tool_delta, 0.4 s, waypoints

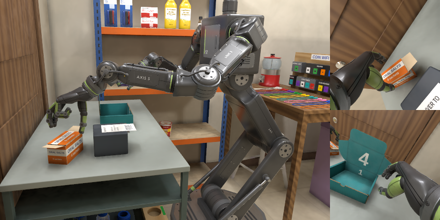R -200 224 1299, -30 86 -41, -88 -41 -23, 33, tips 15 23 124, 23 70 125, 6 71 125, -10 40 67, -21 39 60. L -306 271 795, -19 96 -19, 98 17 -11, 79, tips 15 0 124, 24 -94 125, 6 -94 125, -10 -40 67, -21 -39 60. Base. Camera 372, 0 26 97, 100 -2 0

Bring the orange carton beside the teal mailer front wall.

R500500500500500500501t500500500i500500499m500500500r500500500l500500500 L510508542500500501500t500500500i500500500m500500500r500500500l500500500 B500500500
